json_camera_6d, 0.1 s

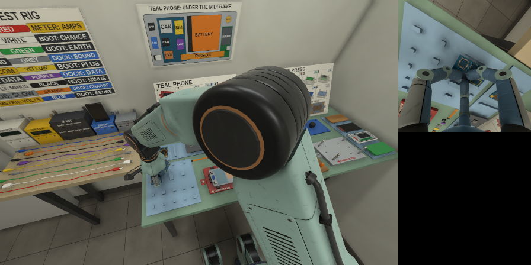R -168 185 610, 0 70 71, -24 -69 68, 12, tips 0 -14 133, 11 7 133, -13 7 133. Base. Head -14 46. Camera 1396, 0 -70 -72
{"arm": {"position": [-0.168, 0.185, 0.610], "rotation": [-0.970, 0.174, -0.171, -0.243, -0.693, 0.679], "gripper": 0.012, "thumb": [0.000, -0.014, 0.133], "index": [0.011, 0.007, 0.133], "middle": [-0.013, 0.007, 0.133]}, "base": [0.000, 0.000, 0.000], "head": [-0.248, 0.798]}

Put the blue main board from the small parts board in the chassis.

{"arm": {"position": [-0.136, 0.172, 0.598], "rotation": [-0.970, 0.173, -0.170, -0.243, -0.692, 0.679], "gripper": 0.000, "thumb": [0.000, -0.007, 0.128], "index": [0.002, 0.001, 0.126], "middle": [-0.003, 0.001, 0.126]}, "base": [0.000, 0.000, 0.000], "head": [-0.249, 0.798]}
